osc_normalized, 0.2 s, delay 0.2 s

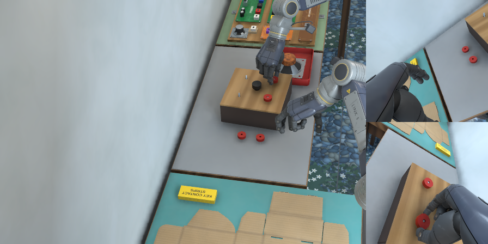R 493 -153 98, 0 0 -100, 39 92 0, 13, tips 15 26 125, 15 65 125, 6 43 74, -10 40 66, -22 39 59. L 402 184 191, 0 0 -100, -100 0 0, 84, tips 15 3 125, 24 -96 125, 7 -96 125, -10 -40 66, -21 -39 59. Base. Camera 424 1342 1288, 19 -71 -67, -98 -17 -10

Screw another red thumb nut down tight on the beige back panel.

[-0.001, -0.003, -0.002, 0.002, 0.004, -0.449, 1.00, 0.008, 0.030, -0.011, 0.008, -0.030, -0.012, 0.000, 0.000, -0.010, 0.000, 0.000, -0.006, 0.003, 0.000, -0.006, 0.000, 0.000, 0.000, 0.000, 0.000, 0.000, -0.75, 0.000, 0.000, 0.000, 0.000, 0.000, 0.000, 0.000, 0.000, 0.000, 0.000, 0.000, 0.000, 0.000, 0.000, 0.000, 0.000, 0.000, 0.000]
